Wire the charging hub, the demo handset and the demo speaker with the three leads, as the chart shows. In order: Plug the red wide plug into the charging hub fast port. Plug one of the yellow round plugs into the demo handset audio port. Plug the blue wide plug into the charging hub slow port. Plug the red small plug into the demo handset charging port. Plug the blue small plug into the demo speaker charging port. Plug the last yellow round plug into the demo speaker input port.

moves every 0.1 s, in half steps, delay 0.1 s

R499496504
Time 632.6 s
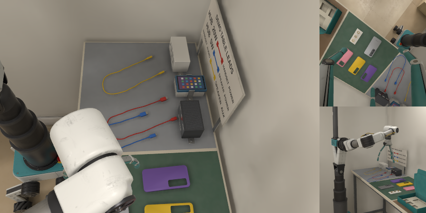C558 R482656285500600500481500598175t500404700i583548700m417548700e412601233

R502496510t500506500i495497500m505497500
R503496520t500512500i490494500m510494500
R503496525t500512500i490494500m510494500e510490505
Rt500511500i491495500m509495500e507498502
Rt500511500i490495500m510495500
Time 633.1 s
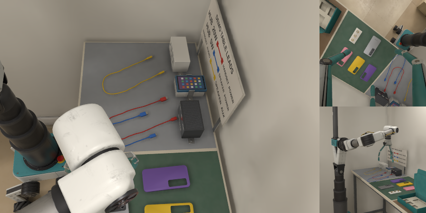C558 R482656288500600500481500598152t500418700i571541700m429541700e413598234

Rt500511500i490495500m510495500
Rt500511500i491495500m509495500
Rt500511500i491494500m509494500
Rt500511500i491494500m509494500
Rt500511500i490494500m510494500
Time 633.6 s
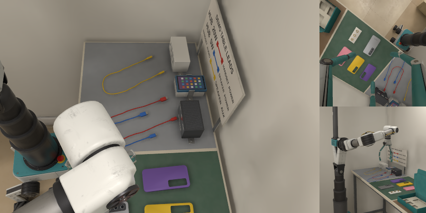C558 R482656288500600500481500598115t500437700i556532700m444532700e413598234

Rt500511500i490494500m510495500
R498496505t500511500i490494500m510494500
R498494505t500511500i490494500m510494500
Rt500512500i490494500m510494500
Rt500512500i490494500m510494500
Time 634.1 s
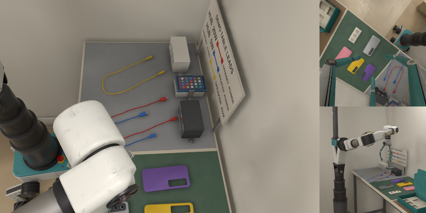C558 R482656288500600500481500598079t500455700i540523700m460523700e413597234

Rt500512500i489494500m510494500
Rt500512500i489494500m511494500
Rt500513500i489494500m511494500
Rt500506500i495497500m510495500
Rt500504500i495497500m505497500 B496504499
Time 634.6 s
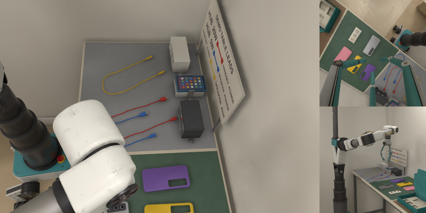C558 R482656288500600500481500598044t500473700i525515700m474515700e413597234

Rt500504499i496498499m503498499 B487513495
Rt500509498i490494497m507495497 B476524491
Rt500502499i498499499m503498499 B468533488
Rt500497501i501501501m499501501 B465536487
R498494513 B468532488
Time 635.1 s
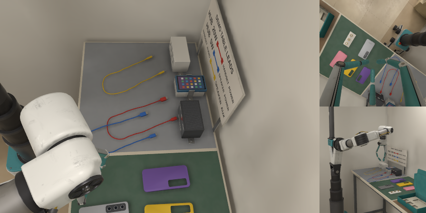C558 R465656295500600500484500599031t500478699i519511699m481511699e395595244

B476522491
R509502495 B489509495
hold
hold
R501502491
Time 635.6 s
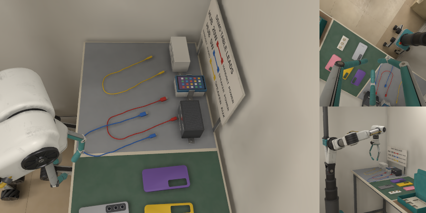C558 R457655299500600500486500599036t500476700i521512700m479512700e385598247

hold
hold
hold
hold
hold
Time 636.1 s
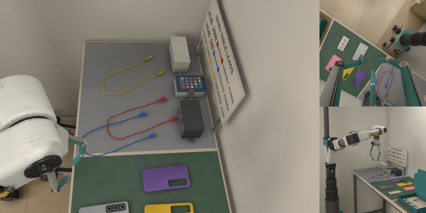C558 R457655298500600500486500599036t500476700i521512700m479512700e386597247

hold
hold
R499498504
R499500509502498499500
R502504518508492497500e499518496
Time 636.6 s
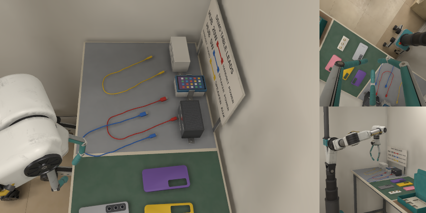C558 R457656298500600500486500599036t500476700i521512700m479512700e386597247

R505508530514486497500e498522494
R510512545521480494500e497530492
R514516561529474492500e499536492
R518518579536468487500e498546490
R524516594543464482500e498550490
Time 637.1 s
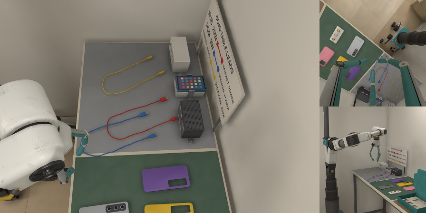C558 R459658307503599514472487595036t500476700i521512700m479512700e385600246

R527510609549460478500e500558489
R533502624556456471500e504558492
R537492638560454465500e508562493
R543480646564456460500e508562493
R549464652568460452500e514558497
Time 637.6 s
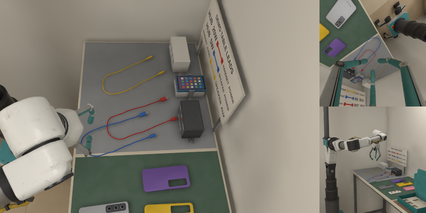C558 R465659329510589545446466577036t500476700i521512700m479512700e386609245

R556450654570464447500
R563436649570472440500
R570428640567480437500
R579422629563490434500e531546508
R587424615557502434500e539536513
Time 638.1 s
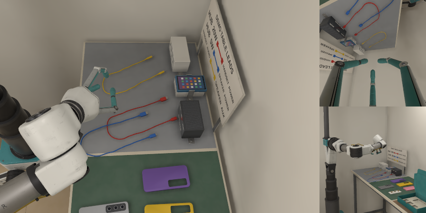C558 R477647359522554581419464546036t500476700i521512700m479512700e391623246

R596430601551512435500e542526515
R602446588539522439500e552528521
R607470572526532444500e556530524
R607496561512538451500e564526530
R596514559496538455500e567518531
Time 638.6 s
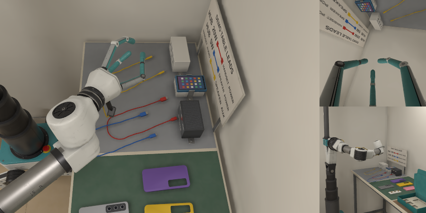C558 R499634378545514588412489547036t500476700i521512700m479512700e404631251

R578524563483534459500e573512537
R555530569469526462500e571506536
R537540572459520464500e572498540
R521556569448514468500e568492539
R512572562438510471500e566482540
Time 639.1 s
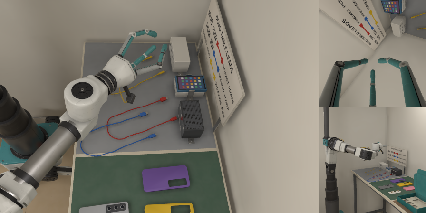C558 R511638389561513578421516559036t500476700i521512700m479512700e416632257

R502584552432504476500e561470539
R492594543426500478500e559462540
R484598531420496480500e555456540
R477602519417492483500
R474600505416488486500
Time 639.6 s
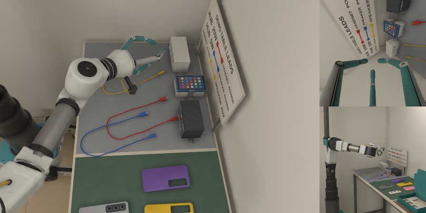C558 R512659397566538565428556541036t500476700i521512700m479512700e431626267

R469596492419484487500
R468590482422482490500
R469580473425482493500
R471570466430482494500
R472560463437484495500
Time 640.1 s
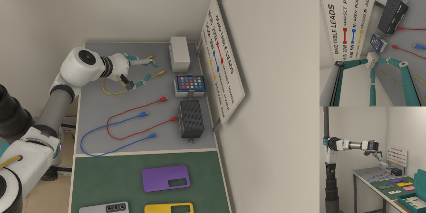C558 R507676394564560548430571504036t500476700i521512700m479512700e437618272

R474550463444484497500
R477540466452488498500
R482530473461490499500
R486522480472492500500
R491510486
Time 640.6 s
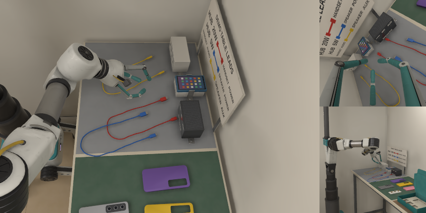C558 R502687385561573531433568472036t500476700i521512700m479512700e441611277

R493506492490498502500
hold
R498498501498500501500
hold
hold
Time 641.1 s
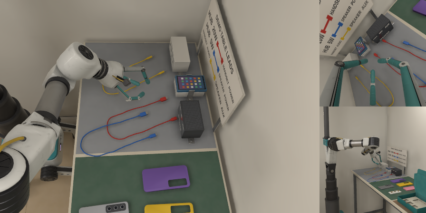C558 R502688384561574528432567469036t500476700i521512700m479512700e442610278

hold
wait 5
R505508502501500497500
R516522503502500495500
R534544505504500492500
R549564506505500490500
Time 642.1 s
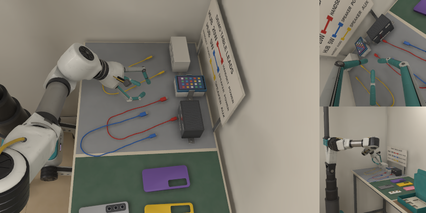C558 R503689384562573529433568469036t500476700i521512700m479512700e442613278

R560574506506500487500
R562578507505500485500
R553566504506500487500
R540550505505500490500
R522530503504500492500
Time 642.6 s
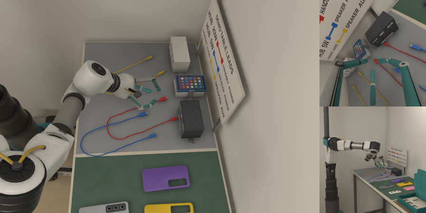C558 R515703385567568531439574472036t500476700i521512700m479512700e444624281

R510514503
hold
hold
hold
hold
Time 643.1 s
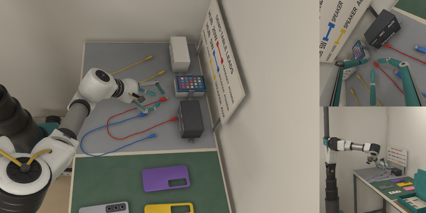C558 R517705385569565532441576473036t500476700i521512700m479512700e444626281

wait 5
R505508513t500501500i499499500m501499500
R511518526t500508498i491494497m509495497
R523536540t500503500i498499500m502499500
R529546551t500506498i494496498m506496498e531528550
R529554545t500512496i485492495m515491495e529530549
R525552533t500499501i501501501m499500501
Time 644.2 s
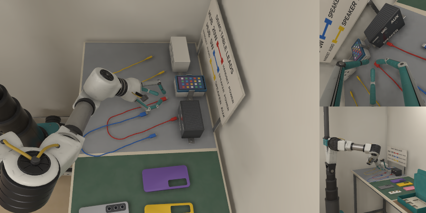C558 R521711391569566532440575473022t500482698i515508698m485509698e449630288

R516546520
R510538509t500492503m490506504
R504530505
R499522503m499501500
R499514503
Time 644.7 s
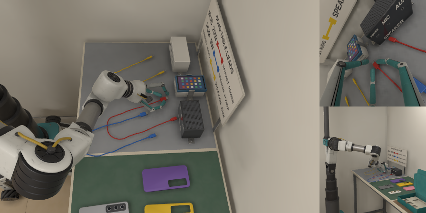C558 R524719394569566532440576473026t500480700i517510699m483510700e451635292

hold
hold
hold
R498506501t500503500i498500501m502500501
R498510501t500509500i493497501m507497501
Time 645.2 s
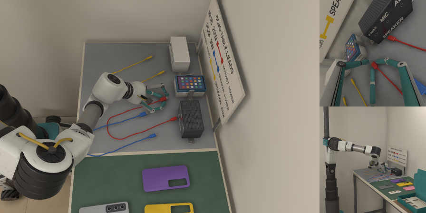C558 R524721394569565532441576473025t500481700i517508699m484508699e451635292

Rt500502500i498500500m502500500
R498506501t500507498i492498498m508498498
R496494501t500506498i491498497m509498497
R493480498t500507498
R490468497
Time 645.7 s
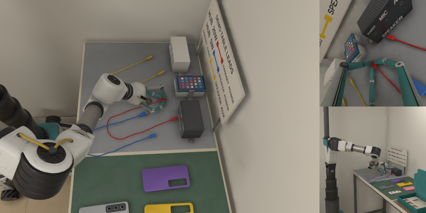C558 R524722394569565532441576473010t500491698i513503699m488504698e451636292

R489456500
R488446515500496500500
R493436532500492500500
R499430560498488501500
R505430583499484503500
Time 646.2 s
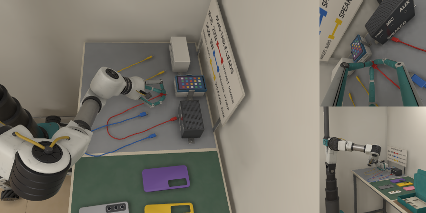C558 R523713396568565533441576472009t500493697i513503699m488504698e451631291

R511432600499480503500
R515434605499480503500
R521444605498482501500
R527460603498486501500
R536480598e531480585
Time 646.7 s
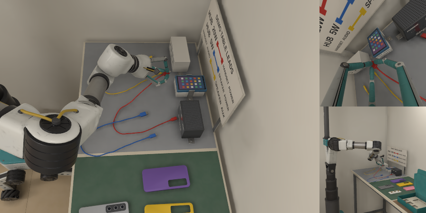C558 R526701416562567541444574463009t500493697i513503699m488504698e458621305

R541496589500494500500e526492584
R540504575
R535506560
R523506539
hold
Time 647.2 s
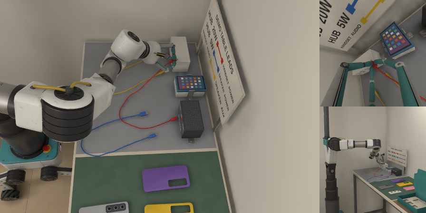C558 R533701430561567542445574462009t500493697i513503699m488504698e462620317

hold
hold
hold
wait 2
R501502504498500505500
R504506505495500508500
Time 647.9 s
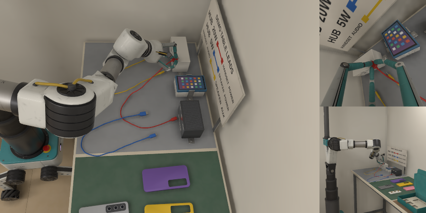C558 R534702431561567542445574462009t500493697i513503699m488504698e463620320

R505512507495500508500
R502516506
R499514503
hold
hold
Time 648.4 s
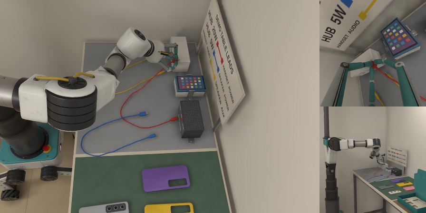C558 R535704432558570541442571460009t500492697i512503699m488503698e463619323

hold
R496506499501500497500i494500499m506500499
R490510497504500494500i498500500m502500500
R487514494505500492500t500499500i500501500m499500500
R486516492507500489500t500499500i501502500m499501500
R486514492t500499500i502502500m498503500
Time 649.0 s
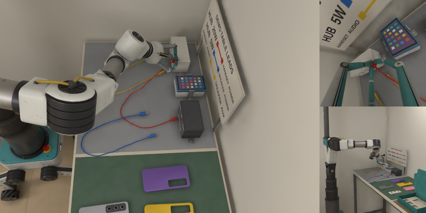C558 R534705431560568542444574462012t500489698i513502699m486502699e462623320

R487512494504500492500t500500499i502502500
R492510496505500492500t500501499i502502500m498502500
R493510498509500488500t500503498i501501500
R496510499514500480500
R495512498518500474500t500506498
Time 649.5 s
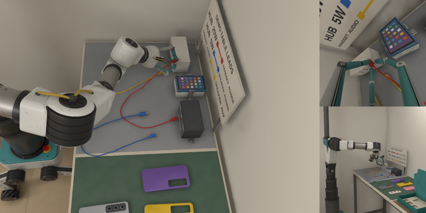C558 R533706431564563545449578464020t500484698i516505699m484505699e461628317

R495512498518500474500
R495512498516500479500t500506499
R495508498510500486500t500507499
R496506499t500508498
hold
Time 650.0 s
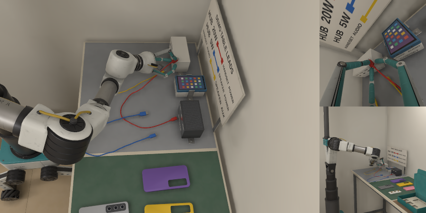C558 R533706431572548550461588473020t500485698i516505699m484505699e457643312

Rt500508498
Rt500508498
hold
Rt500500501i497503501m503503501
Rt500497501i495502501m505502501
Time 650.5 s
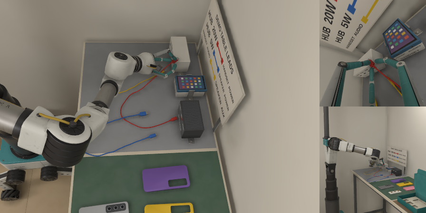C558 R533706431573546551462589473019t500486698i516505699m484505699e457644312

Rt500497501
Ri495498500m504498500
Ri495497500m504497500
Rt500501500i495497500m504497500
Ri495497500m504497500
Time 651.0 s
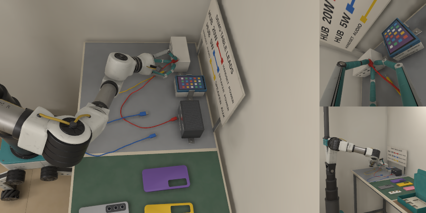C558 R533707431573547551462588473013t500481700i508505700m491505700e457644312

Ri495497500m505498500
Rm505498500
Rt500507498i493496497m506497497
Rt500509497i491495495m509495495
Rt500510497i490495495
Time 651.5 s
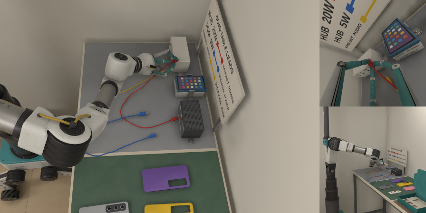C558 R533707431573547551462588473007t500481700i504502700m495502700e457644312

hold
Rm509496497
hold
hold
hold
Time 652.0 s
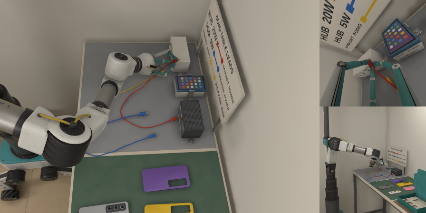C558 R533707431573547551462589473006t500482699i504502699m495502699e457644312

R496492501
R494484502500502500500
R489482504502506495500
R482484509507514489500
R471492515511522483500t500508498i489494496m510495496
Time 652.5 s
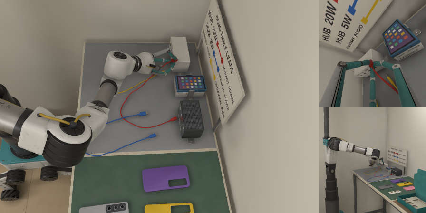C558 R532705431575545549463589475005t500484699i504502699m495502699e457645312

R463498522513528476500t500509498i488493495m511494495
R458502526514532474500t500510497i487492494m513493494
R459502532513536472500t500511497i485491493m514492494
R460504553510538475500t500512496i484491492m515491493
R463506579506542483500t500513495i483490491m517491492e485572646
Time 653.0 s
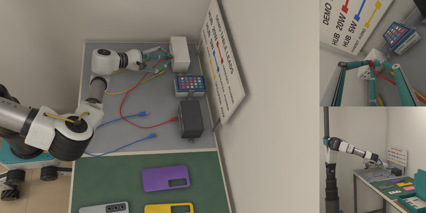C558 R527705435589529535473596489004t500485699i504502699m495502699e455659323

R467506602504544488500t500514495i481489491m518490491e480562678
R470510611502544495500t500515495i480488490m519489491
R476524598501538497500t500515495i479487490m521488490
R482540575500528500500t500516494i478487488m522488489
R491552546t500518494i476486488m523487488
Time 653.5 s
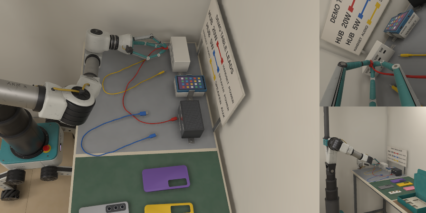C558 R523708451596524512476597497003t500485698i503502699m496502699e449670355

R497550522500508500500t500519493i475485486m524486487
R501536508t500519493i474485486m526485487
Rt500520493i473484485m527485486
Rt500521492i472483484m528484485
Rt500522491i470483483m529483484
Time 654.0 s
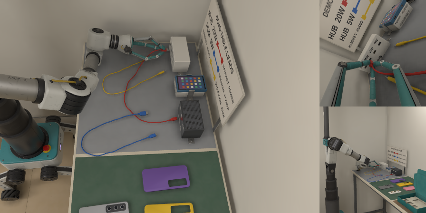C558 R523715454597524508476597498002t500486698i503502699m496502699e446673361

R496500501t500524491i469482482m530483483
Rt500524490i468481481m531482482
Rt500525490i467480480m532481481
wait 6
R496498501
hold
hold
R501500504499506498500
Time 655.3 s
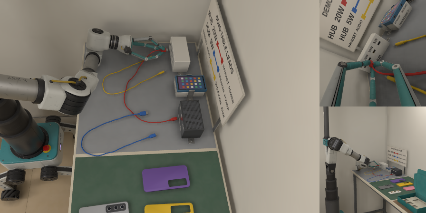C558 R522715454597524508476597498002t500486698i503502699m496502699e446673361

R506502506497510497500
R511502507497512497500
R515500505499508496500
R512498504
hold
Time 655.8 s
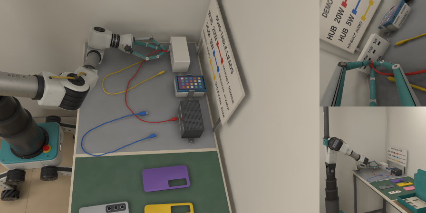C558 R525716454597522503478597499002t500486698i503502699m496502699e444674366

R503498501
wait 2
R503496501
R505496502
R507496502
R510498503
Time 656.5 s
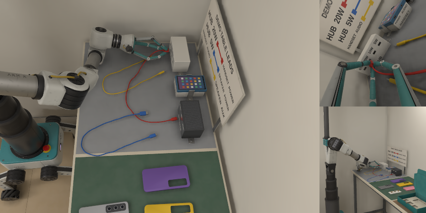C558 R526715454597522503478598499002t500486698i503502699m496502699e444673366

R511496502
R516496503
R518496502
R522496501
R523496500
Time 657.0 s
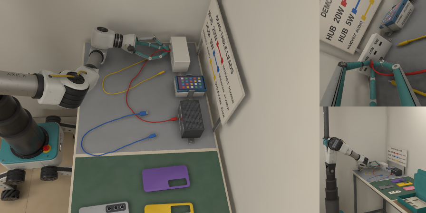C558 R527715455597522503478597499002t500487697i503503699m496503699e444673367

R527496499
hold
Rm532480481
hold
hold
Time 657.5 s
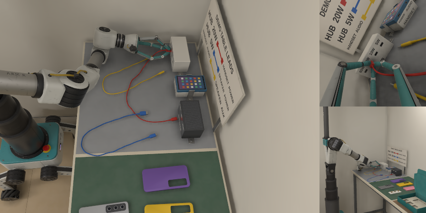C558 R529715455597522503478598499002t500488697i503504699m496504699e444672367

R508498499
R502498499
R496500499
R491500499
R489500500
hold
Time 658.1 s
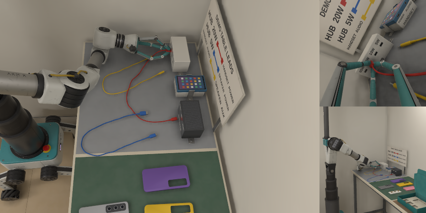C558 R529715454597522503478598499002t500487697i503503699m496503699e444673367

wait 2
Rt500523491i468480480m532481481
Rt500515495i479487488m521487488
Rt500501500i501499497m500500497
Rt500490502i516508500m485508500
Rt500489502i518509501m484509501
Rt500489502i517508502m485508502
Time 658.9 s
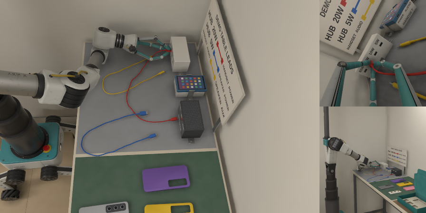C558 R528715454597522503478598499017t500481699i511507698m489507698e444673367

Rt500496501i507504501m494503501
Rt500500499i501501500
Rt500502500
Rt500501500
R496496501
R487490500498500501500
